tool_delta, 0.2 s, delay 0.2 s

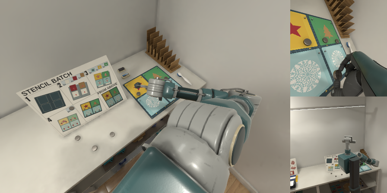R 104 589 390, 19 98 -6, 35 -1 94, 13, tips 17 27 106, 18 65 108, 7 45 64, -10 42 57, -22 41 52. Base. Head -49 57. Camera 673, 0 84 54, 100 0 0

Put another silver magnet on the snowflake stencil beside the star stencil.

R490490531499500494487t500502499i501495498m500499501r500500500l500500500 B500500500
